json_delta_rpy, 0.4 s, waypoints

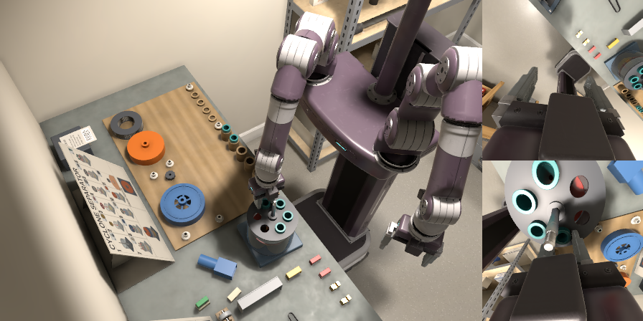R 392 43 165, 0 0 -100, 99 -12 0, 36. L 234 411 320, 0 1 -100, 53 -85 0, 94. Base. Camera 806 540 1313, -31 -47 -82, -85 53 1

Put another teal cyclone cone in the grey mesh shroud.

{"right": {"position": {"x": -6.6, "y": -23.3, "z": 22.7}, "rotation": {"roll": 0.1, "pitch": 0.0, "yaw": 0.0}, "grip": 0.48}, "left": {"position": {"x": -0.1, "y": -0.7, "z": 0.3}, "rotation": {"roll": 0.0, "pitch": -0.4, "yaw": -0.4}}, "base": {"forward": 0.0, "left": 0.7, "turn_left": 0.0}}
